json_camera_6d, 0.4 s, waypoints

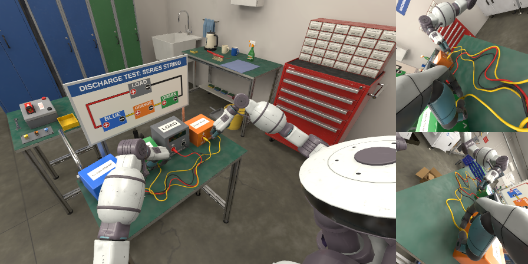R 103 20 1161, -28 56 78, -71 42 -56, 0, tips 26 43 134, 30 70 136, 9 56 79. L -196 165 968, -23 58 78, -77 39 -51, 0, tips 24 -43 134, 28 -70 136, 9 -56 79. Base. Camera 1571, 1 -79 -61
{"right": {"position": [0.103, 0.020, 1.161], "rotation": [0.645, 0.710, -0.282, -0.710, 0.422, -0.563], "gripper": 0.000, "thumb": [0.026, 0.043, 0.134], "index": [0.030, 0.070, 0.136], "middle": [0.009, 0.056, 0.079]}, "left": {"position": [-0.196, 0.165, 0.968], "rotation": [0.598, 0.717, -0.358, -0.769, 0.388, -0.508], "gripper": 0.000, "thumb": [0.024, -0.043, 0.134], "index": [0.028, -0.070, 0.136], "middle": [0.009, -0.056, 0.079]}, "base": [0.000, 0.000, 0.000]}

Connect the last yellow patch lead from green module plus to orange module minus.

{"right": {"position": [0.096, 0.017, 1.166], "rotation": [0.646, 0.709, -0.282, -0.709, 0.422, -0.565], "gripper": 0.001, "thumb": [0.025, 0.062, 0.124], "index": [0.030, 0.053, 0.125], "middle": [0.009, 0.055, 0.079]}, "left": {"position": [-0.202, 0.162, 0.975], "rotation": [0.579, 0.736, -0.350, -0.781, 0.378, -0.497], "gripper": 0.001, "thumb": [0.025, -0.057, 0.127], "index": [0.030, -0.056, 0.127], "middle": [0.009, -0.055, 0.079]}, "base": [0.000, 0.000, 0.000]}
